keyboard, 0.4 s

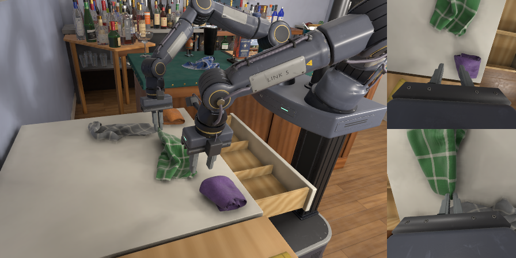R -114 472 841, 7 99 -15, -91 0 -41, 7. L 38 396 514, -7 98 16, 91 0 41, 38. Base. Camera 1301, 2 49 87, 100 -4 0

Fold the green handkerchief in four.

R> a1 f4 w4 x3 L> a2 f3 w2
